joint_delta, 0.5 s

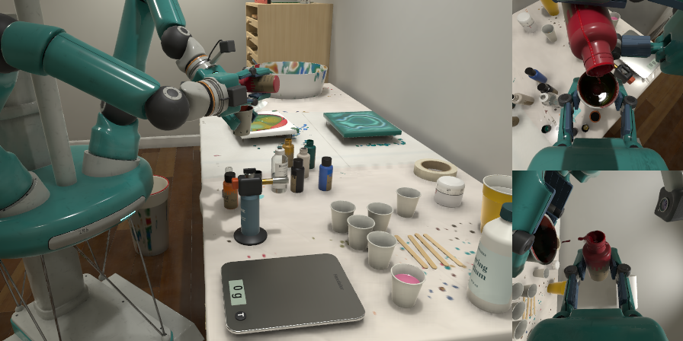R joints -22 47 79 90 57 -36, 565 194 307, 9 100 2, -5 -2 100, 34. L joints -17 3 127 -90 26 -96, 525 179 230, 79 0 -62, 0 -100 -1, 47. Torso joints 400. Camera 1044 -456 473, -55 73 -41, 80 60 -1

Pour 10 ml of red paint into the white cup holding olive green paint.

R495502455392472792498 L500500500500500500498
